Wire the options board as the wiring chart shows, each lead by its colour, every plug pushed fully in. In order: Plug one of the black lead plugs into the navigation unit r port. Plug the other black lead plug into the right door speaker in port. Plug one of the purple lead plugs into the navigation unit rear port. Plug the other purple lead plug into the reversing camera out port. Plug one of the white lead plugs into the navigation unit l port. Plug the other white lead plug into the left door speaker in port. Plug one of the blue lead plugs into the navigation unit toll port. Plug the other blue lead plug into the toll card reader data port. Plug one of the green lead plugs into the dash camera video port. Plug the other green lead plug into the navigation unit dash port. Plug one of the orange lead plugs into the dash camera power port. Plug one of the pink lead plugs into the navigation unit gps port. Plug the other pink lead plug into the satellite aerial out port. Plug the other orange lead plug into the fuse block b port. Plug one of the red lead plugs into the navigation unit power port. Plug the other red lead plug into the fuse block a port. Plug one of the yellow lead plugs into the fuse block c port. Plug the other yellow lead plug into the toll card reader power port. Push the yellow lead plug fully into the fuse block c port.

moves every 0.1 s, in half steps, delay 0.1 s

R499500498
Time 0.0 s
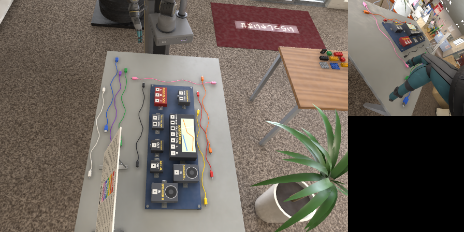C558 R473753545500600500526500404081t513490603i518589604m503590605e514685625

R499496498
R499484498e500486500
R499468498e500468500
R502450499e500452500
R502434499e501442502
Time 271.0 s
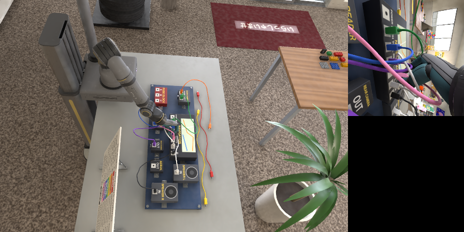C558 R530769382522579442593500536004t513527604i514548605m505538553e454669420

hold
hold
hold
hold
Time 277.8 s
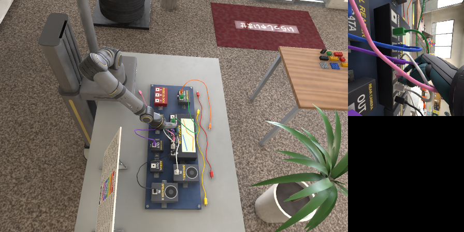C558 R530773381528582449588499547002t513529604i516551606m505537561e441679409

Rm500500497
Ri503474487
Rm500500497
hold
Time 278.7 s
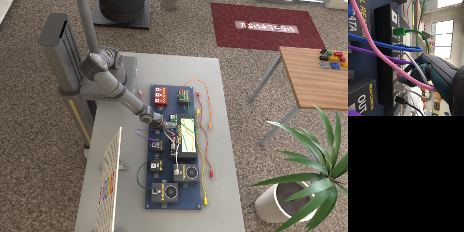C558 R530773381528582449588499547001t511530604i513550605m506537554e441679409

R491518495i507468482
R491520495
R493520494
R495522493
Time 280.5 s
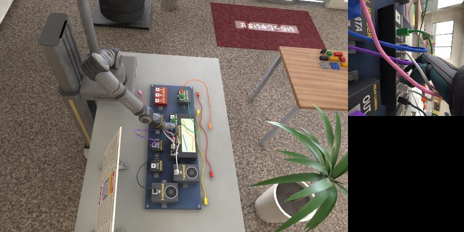C558 R529775382528582449588500548002t511530604i513553606m506537557e443679409

Rt501495500i500502499
Rt500499500m500500502
Ri500499500
R502496504i500499500
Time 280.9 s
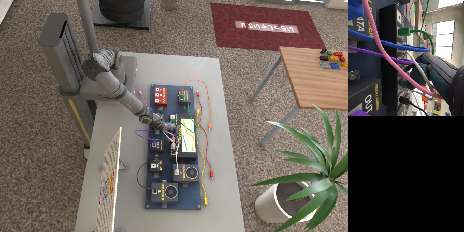C558 R529776381527582449588500547011t513523604i513556605m506536562e443679409

R494480516
R485460531
R480438544501500497500
R480422555500500496500t500497500i500504500
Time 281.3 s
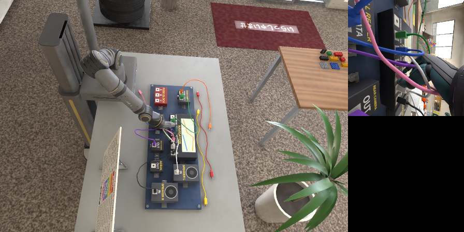C558 R528772384527582449588500547010t513523604i513555605m506536563e442677410

R491402559500498489500t500495500
R504388559497498484500
R516378561497496479500t500497500
R526374563498494477500t500499500e455458577
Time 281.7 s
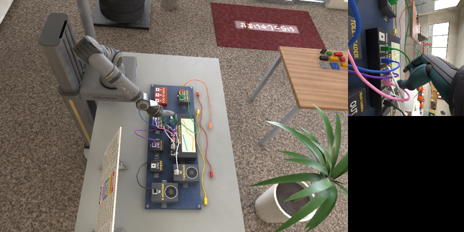C558 R527758392532580449588495548016t513519604i513559605m506536563e436668420

R534372566501492473500t500501500e452472565
R540374570505490472500t500501500e449484553
R544376575509488470500
R546380580513486470500
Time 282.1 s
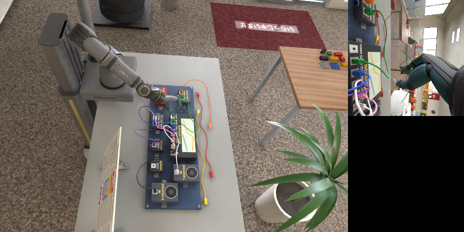C558 R532739402544575451585484551016t513519604i513559605m506536563e430663431

R551386587518484472500
R557396593526480475500
R562414601536476482500
R568438610543472489500
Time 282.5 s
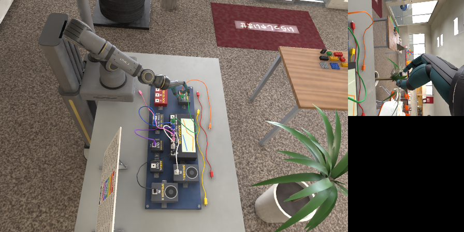C558 R540722415557573462577468555016t513519604i513559605m506536563e425662435

R573472614551470501500
R575502615557470510500
R571528606556472519500e616484505
R566546595554476524500e606506468
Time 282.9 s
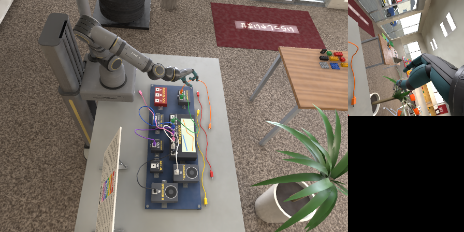C558 R550718433561579490569453555016t513519604i513559605m506536563e435659438

R560566585550478528500e597530433
R557586580546480534500e599552412
R550598570542482536500
R541594558532486534500
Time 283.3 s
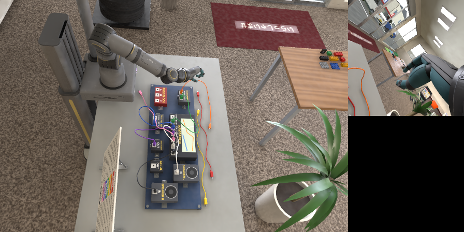C558 R558726445551585516569449551016t513519604i513559605m506536563e450661431

R528572542522490525500
R516544526
R507522512
hold
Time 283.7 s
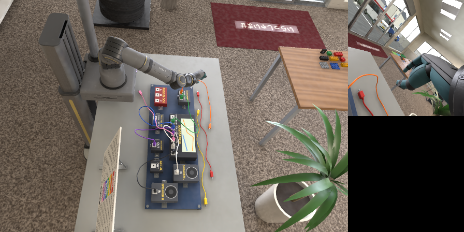C558 R563738453537588531574452548016t513519604i513559605m506536563e462668423

hold
hold
hold
B497497500
B490489500
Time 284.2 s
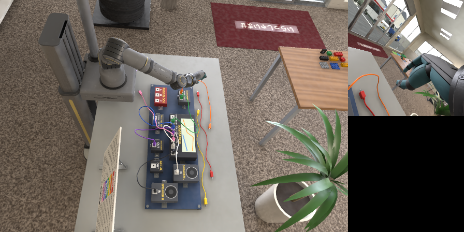C558 R563739454536588532574453548016t513519604i513559605m506536563e463669423

B479478499
B469468499
B462460499
B458455500
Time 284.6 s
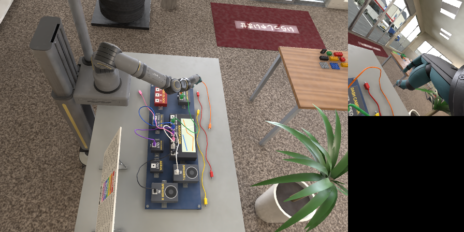C558 R554739444536588532574453548016t513519604i513559605m506536563e456669415

B456453500
B458455500
B463460499
B470468499
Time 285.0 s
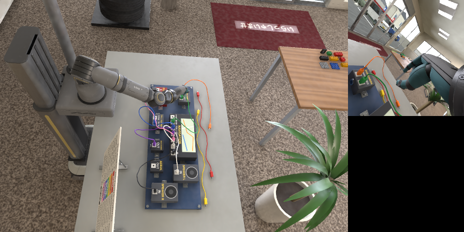C558 R537739425536588532574452548016t513519604i513559605m506536563e439669396

B479478500
hold
hold
hold
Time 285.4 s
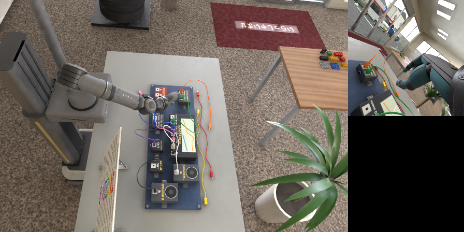C558 R530739417536588532574452548016t513519604i513559605m506536563e430669387

hold
hold
hold
hold
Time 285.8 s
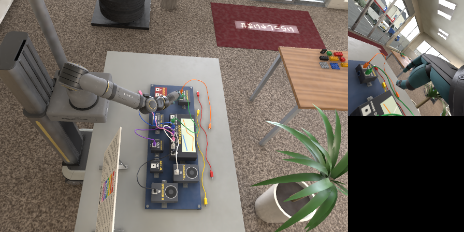C558 R531739418536588532574453548016t513519604i513559605m506536563e430669387

R479502518502498504500
R454504535506496508500
R429514558512494517500
R413526569515494524500
R407540576520492530500e480482520
